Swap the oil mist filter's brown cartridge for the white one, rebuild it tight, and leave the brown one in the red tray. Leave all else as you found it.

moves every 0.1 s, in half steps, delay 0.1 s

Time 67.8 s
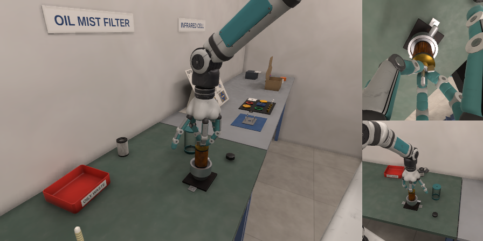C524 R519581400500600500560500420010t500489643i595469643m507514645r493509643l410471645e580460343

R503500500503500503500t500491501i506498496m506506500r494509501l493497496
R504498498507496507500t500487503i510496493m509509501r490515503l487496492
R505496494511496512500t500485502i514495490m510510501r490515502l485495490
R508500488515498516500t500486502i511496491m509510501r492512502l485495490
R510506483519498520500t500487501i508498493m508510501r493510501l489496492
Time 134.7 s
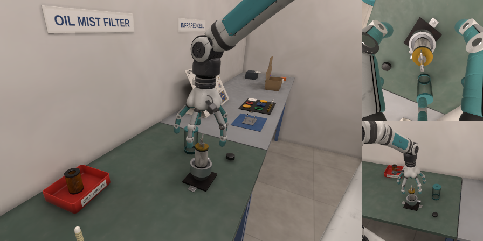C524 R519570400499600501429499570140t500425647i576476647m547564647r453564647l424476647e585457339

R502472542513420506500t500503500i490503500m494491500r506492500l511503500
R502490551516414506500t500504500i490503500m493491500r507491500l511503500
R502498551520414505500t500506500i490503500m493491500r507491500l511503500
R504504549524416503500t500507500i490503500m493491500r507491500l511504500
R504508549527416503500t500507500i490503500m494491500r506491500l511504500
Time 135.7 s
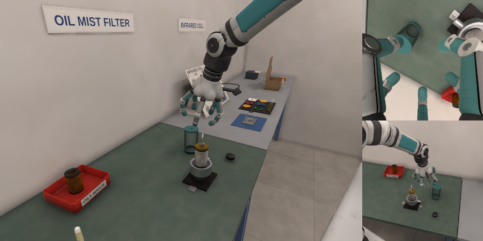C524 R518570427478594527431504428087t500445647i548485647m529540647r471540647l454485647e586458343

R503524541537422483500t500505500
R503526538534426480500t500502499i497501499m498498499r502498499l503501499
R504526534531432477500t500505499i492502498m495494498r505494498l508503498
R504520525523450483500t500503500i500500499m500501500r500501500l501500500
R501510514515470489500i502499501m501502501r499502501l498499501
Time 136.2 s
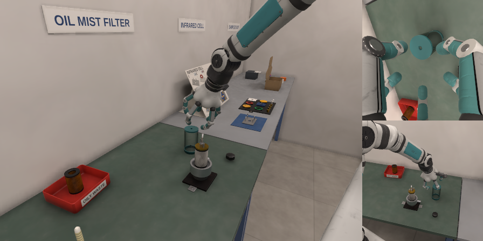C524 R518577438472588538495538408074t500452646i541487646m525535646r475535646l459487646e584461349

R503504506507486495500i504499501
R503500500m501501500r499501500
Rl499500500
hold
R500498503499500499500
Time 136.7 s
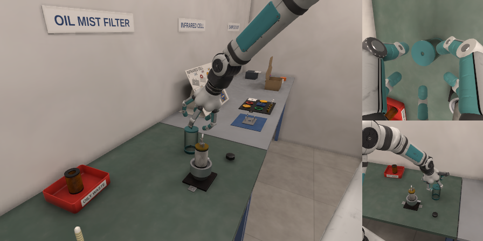C524 R518578439471587539505542409077t500453647i545486647m527538647r473538647l456485647e584461349

R491502513487500491500
R483510525472500480500
R482518529463500472500
R483524528459500471500
R488536519462500474500
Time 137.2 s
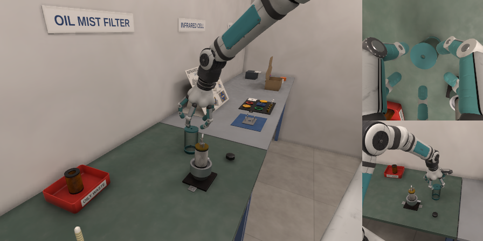C524 R514582444487597519510520403078t500453647i545486647m527538647r473538647l455486647e573472363

R493548510471500479500
R496550504484500488500
R500544500
R504526498
R504508498500500500500
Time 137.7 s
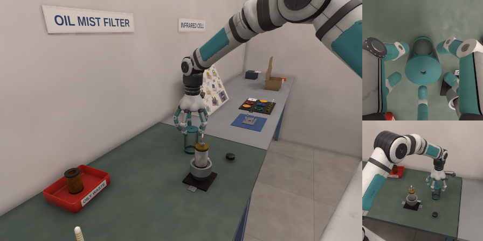C524 R513594445500600500511500401078t500453647i545486647m527538647r473538646l455486647e566484373

hold
R500498500
Rt500501500i499500500m500499500r500499500l501500500
Rt500505500i495501500m498496500r502496500l505501500
Rt500508500i492502500m495494500r504494500l508503500
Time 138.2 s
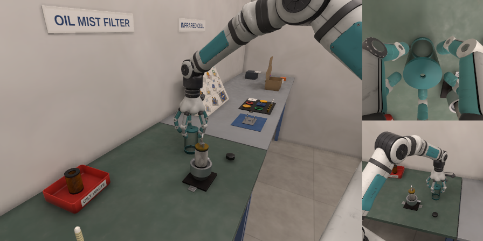C524 R512595445500600500511500401075t500455647i544486647m527537647r473537647l457486647e566484373

Rt500510500i490503500m494492500r506492500l510503500
Rt500505500i494502500m494492500r506492500l505502500
Rt500505500i495502500m497496500r503496500l505502500
Rt500501500i498501500m499499500l502501500
Rt500506498i492503497m496494497r504494497l508503497
Rt500512495i484505493m490486493r510487493l516505493
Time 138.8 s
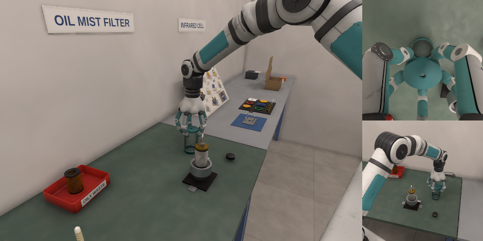C524 R512595445500600500511500401056t500464647i535489647m521529647r479529647l466489647e566484373

Rt500517493i478507490m486481490r514481490l522507490
R503496500r513483491
R503476500t500515494m487482491
R501452499
R502424491
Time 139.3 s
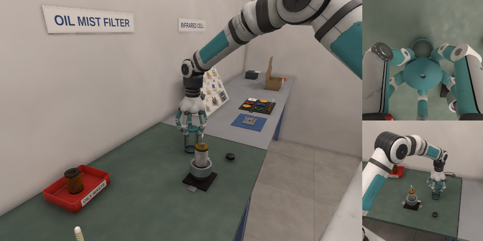C524 R513591446500600500511500401052t500466646i533489646m520528646r480527645l468490646e567482372

R505404483
R505396467500498500500
R508402453500494500500
R508408440499494499500
R510414433497494500500
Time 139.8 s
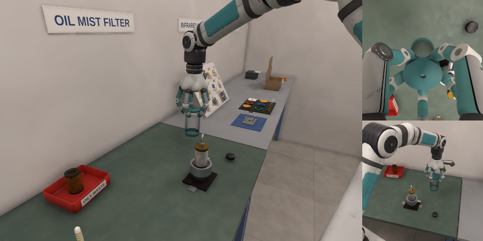C524 R514566437500600501514501401052t500466646i533489646m520528646r480527645l468490646e574469359

R512420424499492501500
R513426417500490500500
R513436412499490499500
R514446407499488499500
R514468410500488500500
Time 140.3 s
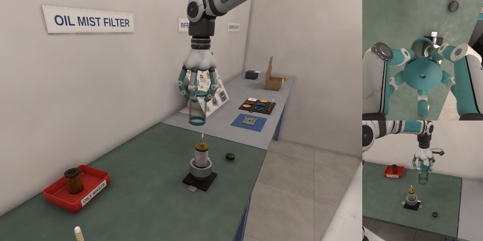C524 R517547415500600500522500402052t500466646i533489646m520528646r480527645l468490646e586458340

R513494417499488501500
R509526446497492500500
R503552479
R503562497
R503558500
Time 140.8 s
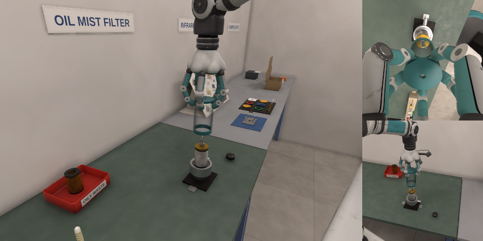C524 R519552400500600500529500404052t500466646i533489646m520528646r480527645l468490646e589456335

R503548500
R503542500
R503524500
hold
hold
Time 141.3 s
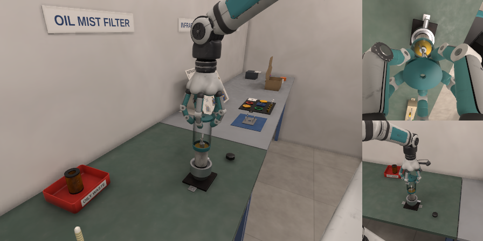C524 R518563400500600500529500404052t500466646i533489646m520528646r480527645l468490646e586457337

R506510500
R506526500
R504536498
R504540498
R503540500
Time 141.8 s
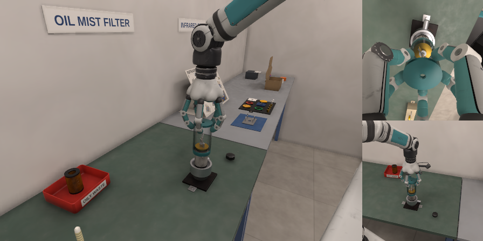C524 R519570400500600500529500404052t500466646i533489646m520528646r480527645l468490646e584458339

R503536500
R503528500
R504520498
R504516498
R503514500
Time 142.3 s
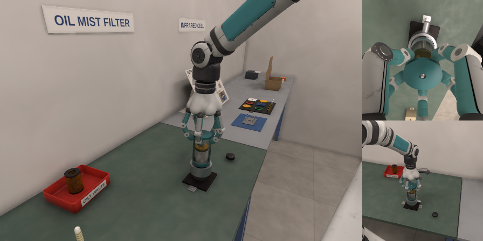C524 R519578399500600500529500404052t500466646i533489646m520528646r480527645l468490646e581459342

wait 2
R503498500t500516494i478505491r513484492l520506492
hold
Rt500512495i484504493m490487493r510488494l515505494
Rt500504498i494502498m497495498r503496498l505502498
Rt500499500i501500500m500500501r499500500l500499500
R503498500500502500500m500501500
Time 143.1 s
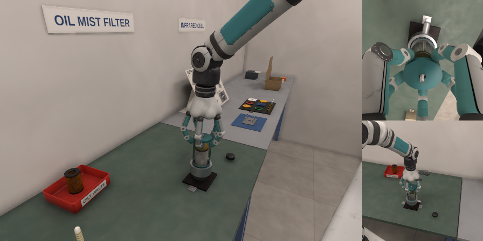C524 R519580400500600500529500404054t500465646i534489646m521528646r480528646l467490646e581460342

Rt500499500r500501500l499500500
R501498499500502500500i501500500m500500499r500501500
R501498499500504500500t500497500i502499500m502502500r499502500l497500500
R503496500t500493500i507498500m505506500r496506500l493498500
R503488500t500491500i509497500m506508500r494508500l491497500
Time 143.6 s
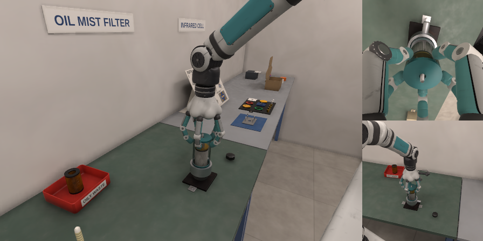C524 R519580399500600500527500404060t500462646i536488646m522530646r478530646l464489646e581460342

R503464500500498500500
R506438500501494501500m503504500l496498500
R517422494503496503500
R532424486504500504500
R558456477506506508500
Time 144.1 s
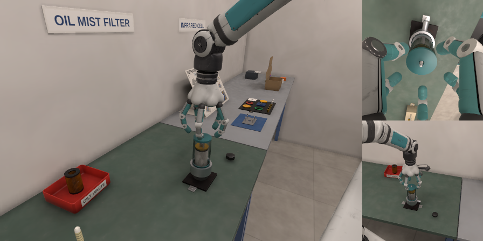C524 R521566399499600502529502404077t500454646i544486646m528538646r473538646l456486646e590455334

R584494473509510511500
R590532490513514512500
R581558512513518512500
R564572537515520511500
R548574557517520510500
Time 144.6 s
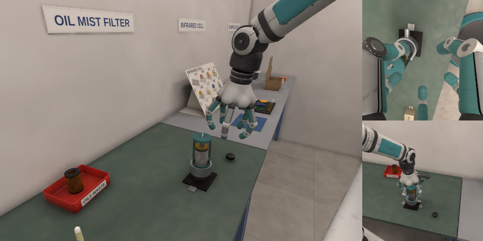C524 R541572398488598513516515402078t500454646i545486646m528538646r472538646l456486646e601453325

R536574568517518510500
R530572574517518510500
R529572575516518509500
R530570571515516508500
R530556557512512505500
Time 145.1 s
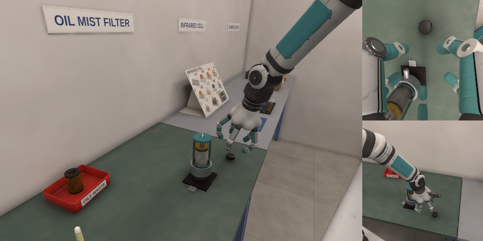C524 R550592417483594530496529404078t500454646i545486646m528538646r472538646l456486646e593457343

R527540538507510504500
R518520519504506501500
hold
hold
hold
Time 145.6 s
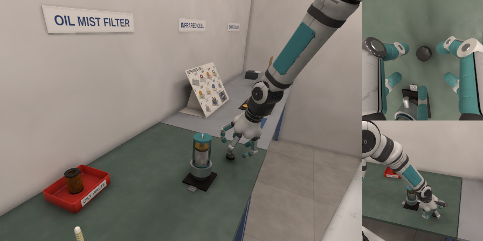C524 R555599424483592535490534406078t500454646i545486646m528538646r472538646l456486646e592459349

hold
hold
R494510516483500492500t500503500i497501500m498498500r501498500l503501500
R486524530465500485500t500506500i494502500m496495500r503495500l504501500
R485540532454500480500t500504500i491503500m495492500r505493500l504501500
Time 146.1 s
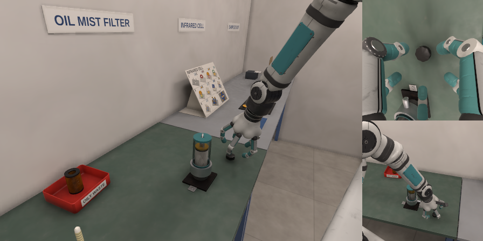C524 R554601426487595527491526404075t500455646i543486646m527537646r473537646l457486646e588463356

R490550523452500478500t500504500i496501500m498497500r502497500l504501500
R496552513470500486500t500504500i496501500m498497500r502497500l504501500
R500548503490500493500m498498500r502498500l504502500
R503526497t500501500m499499500r501499500l501501500
Rt500505499i491503498m495493498r505493498l508503498
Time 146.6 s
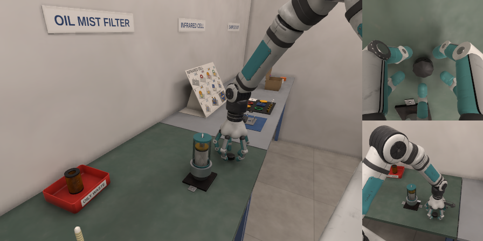C524 R552615430501600499493499400061t500462646i536488646m522531646r477531646l463488646e581474371

Rt500501501i499500501m499499501r501499501l502500501
R501500499t500504499i494502499m496495499r504495499l506502499
Rt500499501i501500501m501501501r499501501l499500501
Rt500503501i497501501m499498501r501498501l502501501
Rt500506501i495502501m497496501r503497501l504501501
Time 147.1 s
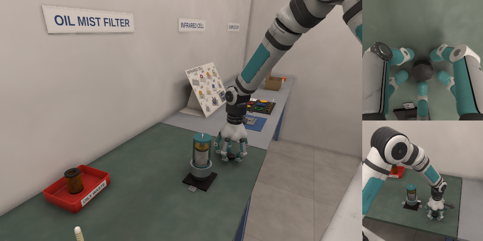C524 R552615430500600500493500400053t500465646i531490646m520527646r480527646l467490646e581474371

Rt500510500i491503500m495493500r505493500l508503500
Rt500511500i494502500m494491500r506491500l511503500
Rt500506500i494502500m497496500r503496500l505502500
Rt500504500i496501500m497496500r503496500l505502500
Rt500507496i491503495m494492495r506492495l509503495
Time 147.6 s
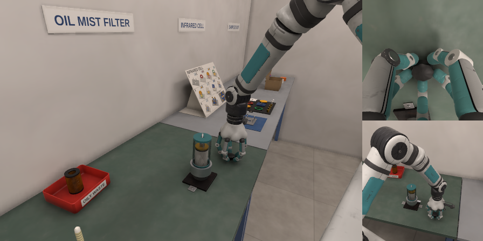C524 R552615430500600500493500400034t500476647i523493647m515520647r485521647l476492647e581474371

Rt500518489i477507485m485480485r515480485l524507485
Rt500524485i469510478m480473478r520473478l532510478
R501494499t500517491i477508486m486480486r514480486l523508486
R501472499t500517491i477508486m485479485r515479485l523509486
R500448500500498500500t500518490i476508485m485478484r515478484l524510485
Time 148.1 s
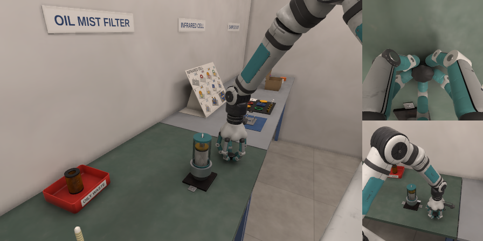C524 R552614430500600500493500400029t500478645i521493645m513519646r486519646l479492645e581473370

R496422496499492501500
R489406488499484501500i476509485
R481400480500480500500t500519489i474509483m484476482r516476482l526510483
R472404472500478500500t500522487i471510480m482473479r518474479l529511480
R462412465500474500500t500524484i468511476m480471475r520471475l532512476
